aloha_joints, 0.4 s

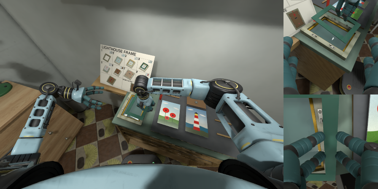R joints 75 18 -93 95 -108 92 14, 422 -34 66, 2 -15 -99, -42 -90 13, 15, tips 19 -16 130, 19 15 130, -19 15 130, -19 -16 130. L joints 5 40 6 97 -76 89 -154, 444 237 152, 12 -89 -43, -97 -20 16, 112, tips 19 66 131, 19 -66 131, -19 -66 131, -19 66 131. Torso joints 762. Base. Camera 127 1 603, 60 -1 -80, -1 -100 0
[0.082, 0.706, 0.102, 1.696, -1.326, 1.557, -2.690, 1.00, 0.019, 0.066, 0.131, 0.019, -0.066, 0.131, -0.019, -0.066, 0.131, -0.019, 0.066, 0.131, 1.301, 0.306, -1.629, 1.654, -1.888, 1.600, 0.236, 0.13, 0.019, -0.016, 0.130, 0.019, 0.015, 0.130, -0.019, 0.015, 0.130, -0.019, -0.016, 0.130, 0.762, 0.000, 0.000, 0.000]

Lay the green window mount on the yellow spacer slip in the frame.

[0.081, 0.706, 0.102, 1.697, -1.326, 1.556, -2.690, 1.00, 0.019, 0.066, 0.131, 0.019, -0.066, 0.131, -0.019, -0.066, 0.131, -0.019, 0.066, 0.131, 1.291, 0.236, -1.623, 1.539, -1.873, 1.560, 0.108, 0.00, 0.019, -0.004, 0.126, 0.019, -0.002, 0.123, -0.019, -0.003, 0.123, -0.019, 0.002, 0.123, 0.762, 0.000, 0.000, 0.000]
